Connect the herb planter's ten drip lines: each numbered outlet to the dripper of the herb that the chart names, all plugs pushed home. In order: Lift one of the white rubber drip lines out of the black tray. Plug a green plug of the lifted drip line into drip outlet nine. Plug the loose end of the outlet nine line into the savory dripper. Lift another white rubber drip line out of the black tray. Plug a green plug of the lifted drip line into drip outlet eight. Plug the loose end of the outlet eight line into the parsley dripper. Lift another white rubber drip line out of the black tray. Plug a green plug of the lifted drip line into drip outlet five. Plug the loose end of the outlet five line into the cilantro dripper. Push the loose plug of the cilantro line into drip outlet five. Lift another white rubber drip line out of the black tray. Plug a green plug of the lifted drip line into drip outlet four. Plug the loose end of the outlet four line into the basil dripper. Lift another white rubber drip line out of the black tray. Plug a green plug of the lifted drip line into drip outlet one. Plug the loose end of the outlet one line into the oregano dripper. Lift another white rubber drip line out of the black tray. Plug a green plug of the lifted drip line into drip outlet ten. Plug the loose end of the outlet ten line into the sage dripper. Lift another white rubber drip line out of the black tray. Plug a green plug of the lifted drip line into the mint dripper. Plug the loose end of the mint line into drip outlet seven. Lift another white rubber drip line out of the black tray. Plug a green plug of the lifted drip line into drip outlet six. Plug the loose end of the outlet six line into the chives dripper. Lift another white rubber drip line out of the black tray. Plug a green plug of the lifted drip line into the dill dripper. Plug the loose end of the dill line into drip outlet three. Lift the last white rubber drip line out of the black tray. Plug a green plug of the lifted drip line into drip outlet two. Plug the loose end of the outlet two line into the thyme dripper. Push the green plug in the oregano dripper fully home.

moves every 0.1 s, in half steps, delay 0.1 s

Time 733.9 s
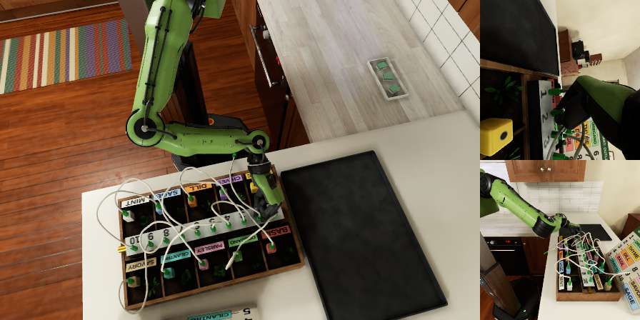C565 R511723310461574445576493436000t512537623i516558626m506545563r490544556e440667351

R492526500
R492526498504500504500
R490522498504500504500
hold
R492520498
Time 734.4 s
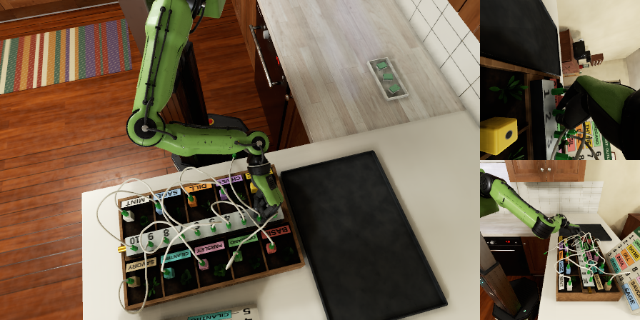C565 R511724310461575446577493436000t510539622i515560626m506545563r490544556e440668352

R494518498i507466483
R496506498502502502500
R500494498498502502500
R500494498
hold
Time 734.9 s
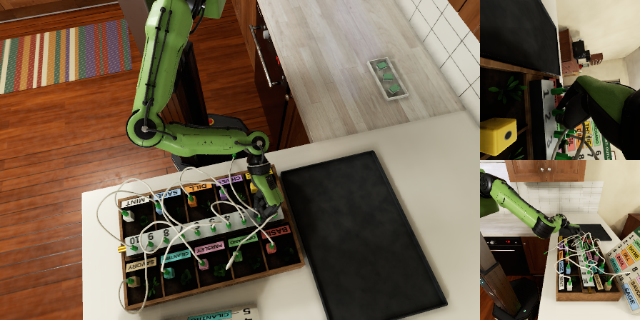C565 R511724309461574446576493436000t512537623i516558626m506545563r490544556e440667351

hold
hold
hold
hold
hold
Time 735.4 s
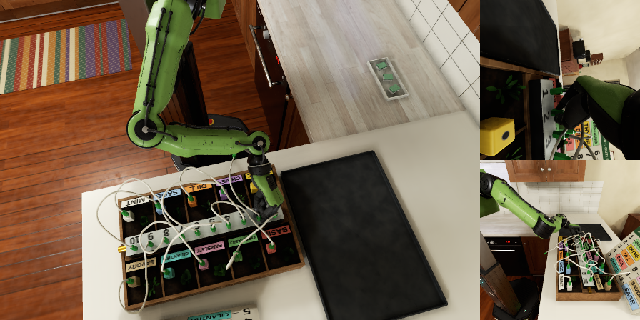C565 R511724309460574446576494436000t513537623i516558626m506545563r490544556e440668351

Rt505525489i505471486m500500501r500499501
Rt504511496i503486494m500499505r500498504
Rt503494500i500503498m500499510r500499506
Rt502488501i498510499m500500507r500498508
Rt502487501i498511499m500500506r500498507
Rt500491501i497511500
R504498502500500500500t500497500i498509500m500500502
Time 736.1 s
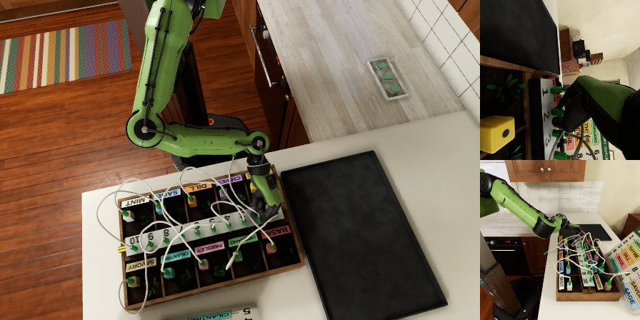C565 R510723309460574446576494435014t515526624i516565625m506544572r490540565e440667351

Rm500500502
Rt500501500i498505501m500500501
hold
R510490508
R518474520i499502500
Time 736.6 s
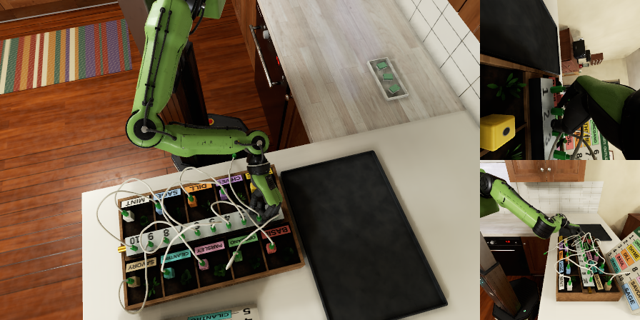C565 R510723310460574446576494436017t515525624i514571626m506544574r490540566e440668351

R523458541498500500500i499501500
R519448566
R508450586502500500500i499500500
R492464598506500500500i501498500
R482476600510494502500i501497500
